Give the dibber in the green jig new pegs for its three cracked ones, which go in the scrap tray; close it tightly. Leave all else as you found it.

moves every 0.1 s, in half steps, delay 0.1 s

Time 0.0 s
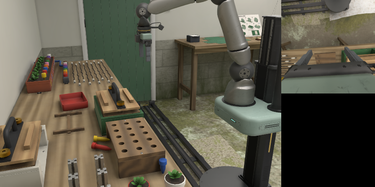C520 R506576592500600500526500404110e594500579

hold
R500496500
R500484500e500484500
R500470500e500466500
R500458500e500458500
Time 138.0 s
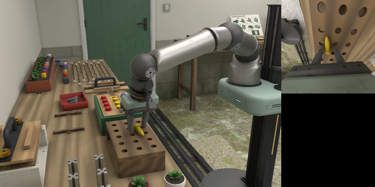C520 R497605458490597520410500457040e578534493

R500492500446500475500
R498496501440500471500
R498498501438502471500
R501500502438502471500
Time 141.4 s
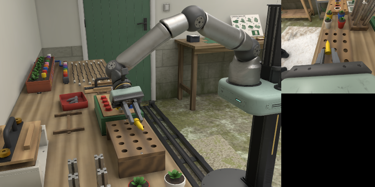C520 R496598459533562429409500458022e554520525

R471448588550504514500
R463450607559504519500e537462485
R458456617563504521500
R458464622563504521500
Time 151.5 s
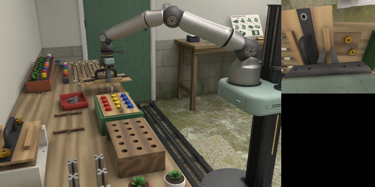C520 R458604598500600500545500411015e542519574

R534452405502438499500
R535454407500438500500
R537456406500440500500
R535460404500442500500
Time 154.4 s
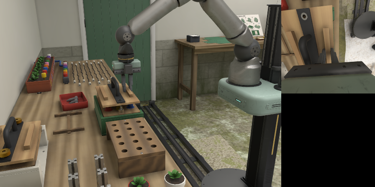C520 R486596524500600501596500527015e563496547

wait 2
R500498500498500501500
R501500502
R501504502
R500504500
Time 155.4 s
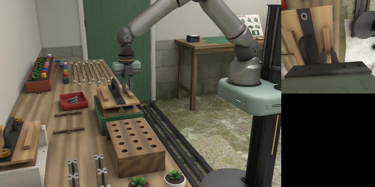C520 R486598524500600500596500527015e562496547

hold
R500500500
hold
hold
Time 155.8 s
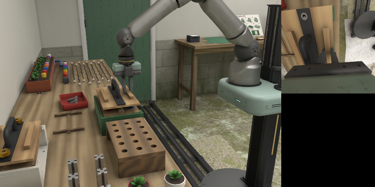C520 R486598524500600500596500527015e562496547

hold
hold
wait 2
R500498503
hold
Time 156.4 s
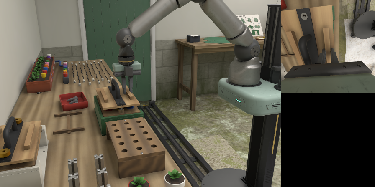C520 R486598524500600500596500527015e562496547

R498498501498500501500
R499498498
R499498496
hold
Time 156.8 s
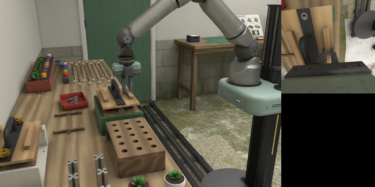C520 R486598524500600500596500527015e562496547

hold
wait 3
R500496500497500500500
hold
R498496501497500500500
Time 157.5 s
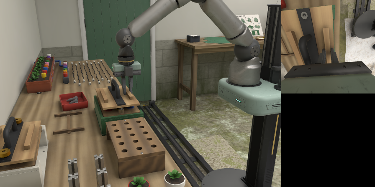C520 R486598524500600499596500527015e562496548

hold
R501498504
R501498504
hold
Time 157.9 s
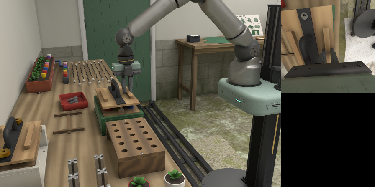C520 R486598524501600498596500527015e562496549

hold
hold
hold
hold
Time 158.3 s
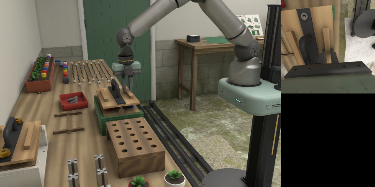C520 R486598524501600498596500527015e562496549

R501498502
hold
R501496502
R501496502501498502500
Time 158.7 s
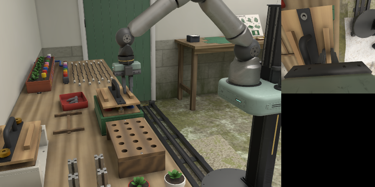C520 R486598524501600498596500527015e562496549

R501498502505498503500
R500498500508500504500
hold
hold
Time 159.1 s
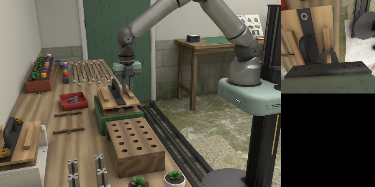C520 R486598524499600502596500527015e563496547

R499498498
R498498494500502500500
hold
hold
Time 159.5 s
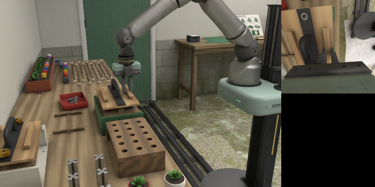C520 R486598524500600502596500526015e562497546

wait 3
R500500500498500501500
R500500500497500503500
R500500500496500501500
R500500500
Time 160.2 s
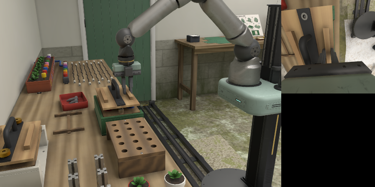C520 R486598524499600501596501526015e562496547

hold
hold
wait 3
R500498503
R501498504
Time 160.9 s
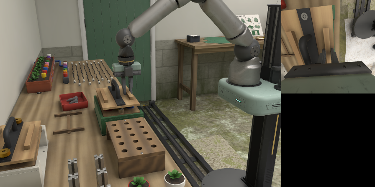C520 R486599524500600500596500526015e562496547

hold
R500500500
R500504500
R500506500
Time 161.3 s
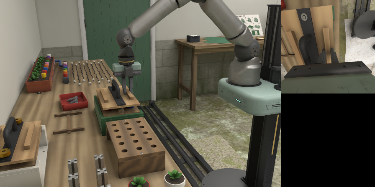C520 R486599524500600500596500526015e562496548

hold
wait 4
R499500498
R499502498
R499504498
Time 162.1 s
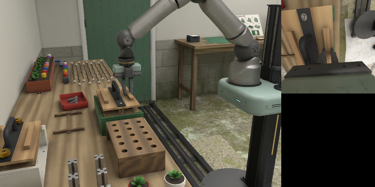C520 R486600524500600500596500526015e562497547

R500506500
R500504500
R500502500
hold
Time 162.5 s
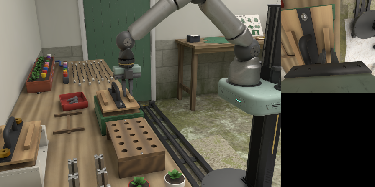C520 R486601524500600500596500526015e561497547

hold
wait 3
R500500500500500500519
hold
hold
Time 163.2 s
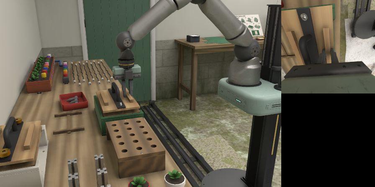C520 R486602524500600500596500526021e561498547

hold
hold
hold
R500482500
R501458502
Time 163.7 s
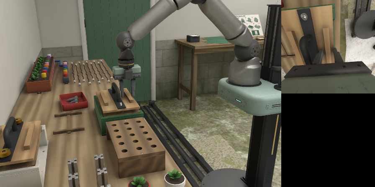C520 R486601524500600500596500526034e561497547

R500424503500498500500
R499402506500494500510
R500400518500490500500
R498416533500486500500
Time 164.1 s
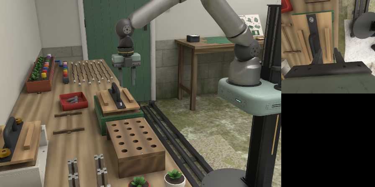C520 R486584525499600500596501529044e567491551

R494450546500484500500
R488486561499482498500e499496521
R479524582500480497500e483508527
R473552597502478499500
